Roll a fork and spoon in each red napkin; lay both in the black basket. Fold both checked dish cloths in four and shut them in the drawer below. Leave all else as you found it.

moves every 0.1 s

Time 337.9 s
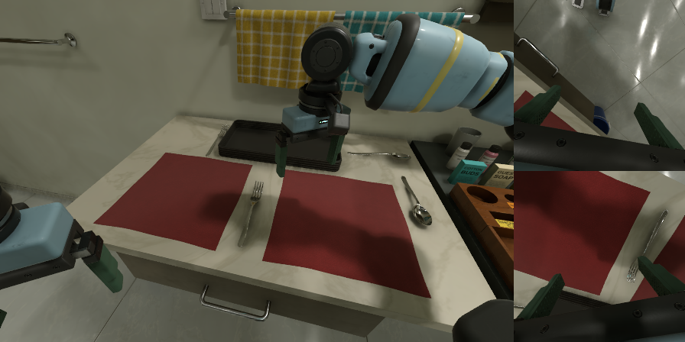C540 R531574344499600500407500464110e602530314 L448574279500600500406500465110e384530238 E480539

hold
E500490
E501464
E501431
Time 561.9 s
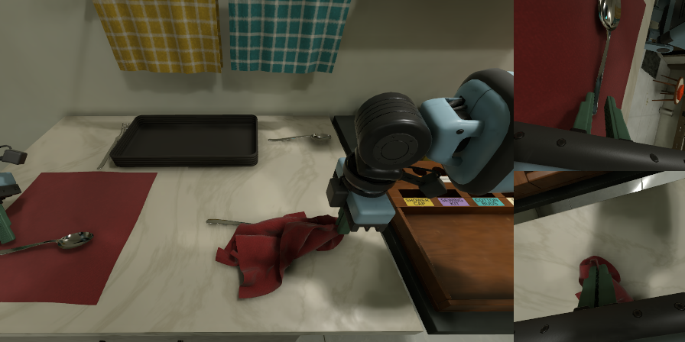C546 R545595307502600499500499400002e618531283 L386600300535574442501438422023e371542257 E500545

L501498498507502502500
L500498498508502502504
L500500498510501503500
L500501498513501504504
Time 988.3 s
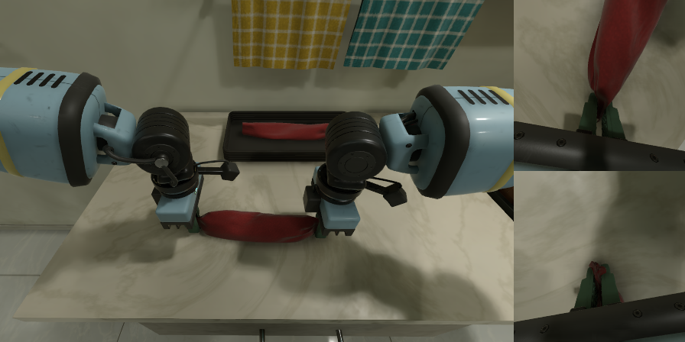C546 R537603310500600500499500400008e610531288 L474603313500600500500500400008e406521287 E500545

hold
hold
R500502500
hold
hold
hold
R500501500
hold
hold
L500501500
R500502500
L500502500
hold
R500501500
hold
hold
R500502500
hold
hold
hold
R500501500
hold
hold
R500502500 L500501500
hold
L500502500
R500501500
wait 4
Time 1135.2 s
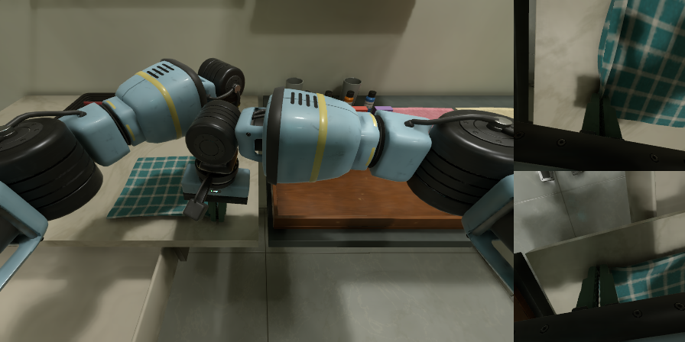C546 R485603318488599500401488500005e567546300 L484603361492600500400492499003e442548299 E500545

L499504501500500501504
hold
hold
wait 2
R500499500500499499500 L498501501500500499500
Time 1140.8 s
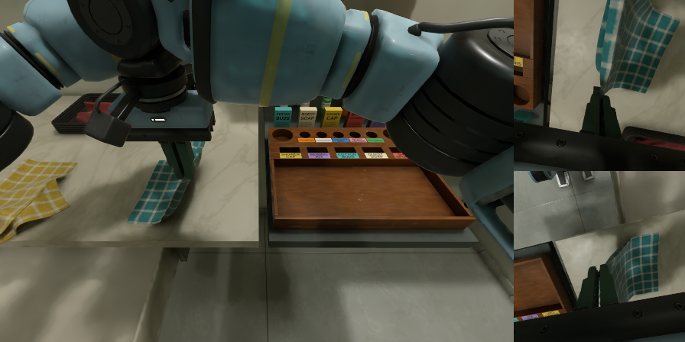C546 R477566314500600500400500500005e551525295 L475567357500600500400500500003e431531297 E500545

R499484497 L500483497
R499483497 L499483497e500487497
R500483497 L499483497e500484496
R500483496e498489496 L499483497
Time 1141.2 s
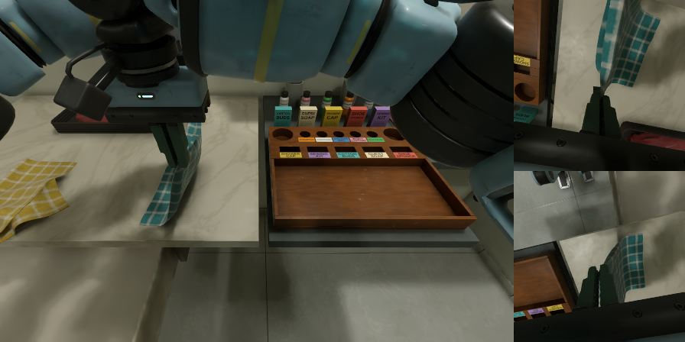C546 R477558312500600500400500500005e550521294 L475559356500600500400500500003e431525296 E500545

R500483496e500487495 L500484496
R501484496 L501485496e501486496
R501486496 L501485496
R501486496e499489496 L500484496
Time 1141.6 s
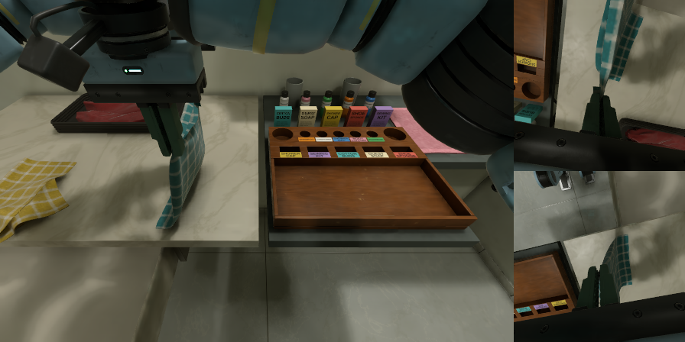C546 R477551311500600500400500500005e550516292 L475552354500600500400500500003e432520295 E500545

R500485496e499483493 L500486496e501489497
R500485496e499484493 L501486495e502485496
R500485496 L501485495
R501486496 L500485496
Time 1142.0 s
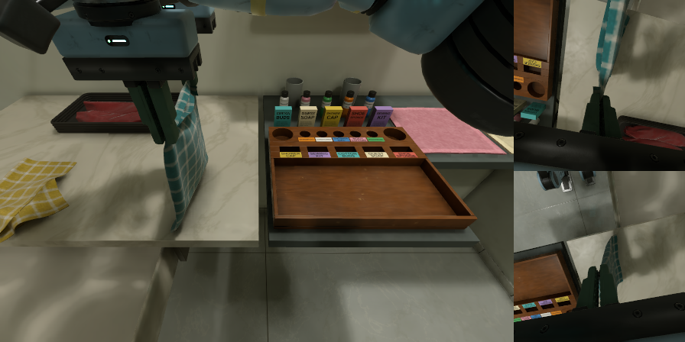C546 R477544309500600500400500500005e549510290 L475545352500600500400500500003e432515293 E500545

R501485496 L500485496
R500486496 L501486496
R500491497 L501492498
hold
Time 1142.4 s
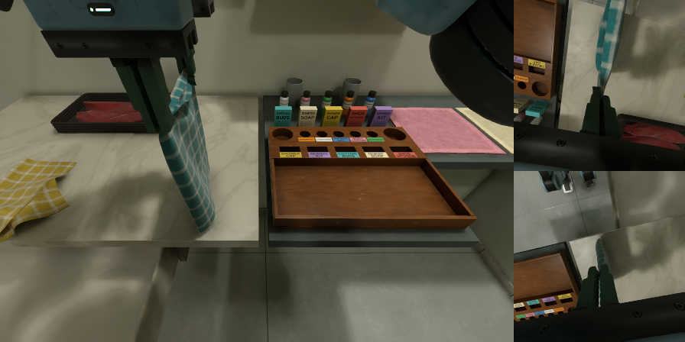C546 R477539308500600500400500500005e549508288 L476541351500600500400500500003e433512292 E500545

L499500500
hold
hold
R504500500500494500500 L497499498500495500500
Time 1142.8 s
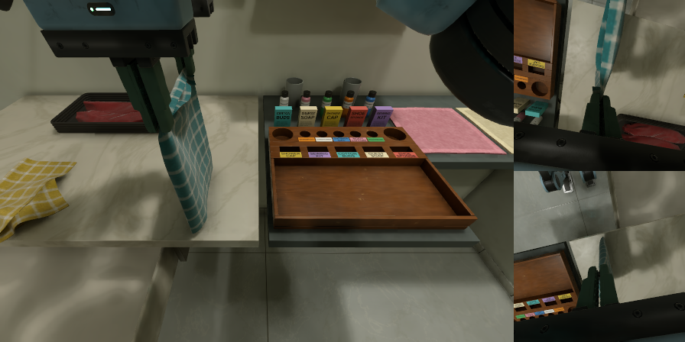C546 R477540308500600500400500499005e549508288 L475541351500600500400500499003e433512292 E500545

R508500499500489500500 L493499497500489500500
R510499499500488500500 L491499496500487500500
R510499499500487500500 L491499495500487500500
R510499499499487500500 L491499495500488500500
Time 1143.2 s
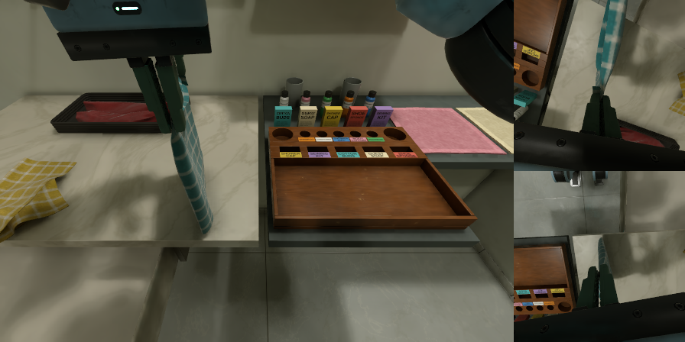C546 R481539307500600500402500479005e553509290 L471540349500600500402500480003e428512291 E500545

R510499500500488499500 L492499495500488500500
R509499499500488500500 L492499495499487500500
R509499499500487500500e510499501 L492499495499487500500
R510500501500487500500e510498501 L492500494500487500500
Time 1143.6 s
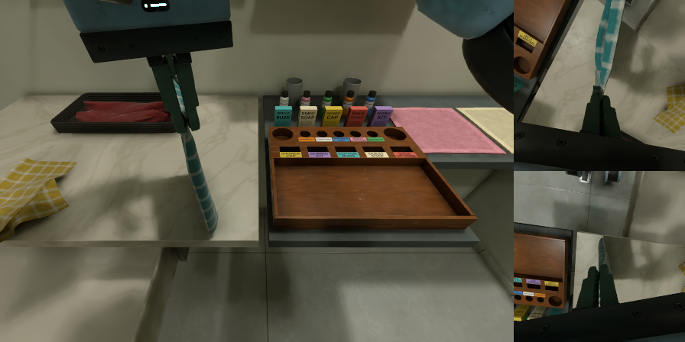C546 R486539307500600500408500461005e557509291 L468540347500600500408500462003e424511290 E500545

R509500502500487500500e509496500 L492500492500487500500
R509500502499487500500e510493498 L492500492500487500500
R509500502500486500500 L493500492500487500500
R509499503500487500500 L493500492500487500500
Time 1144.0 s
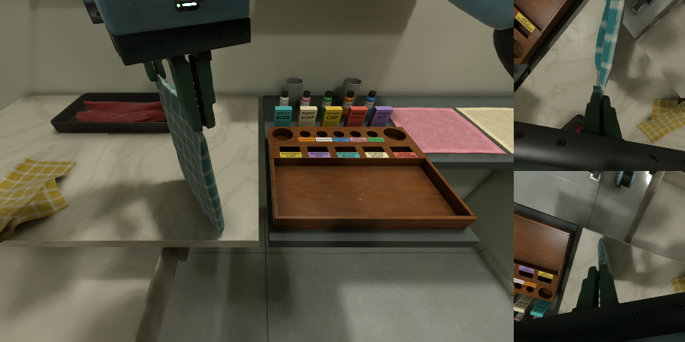C546 R490539308500600500418500443004e561507291 L465540343500600500417500444003e418511288 E500545

R508500503500487500500 L493500492500487500500
R508500502500487500500 L493500492500487500500
R509500502500487500500 L493500492500487500500
R508500504500487500500 L494500491499487500500
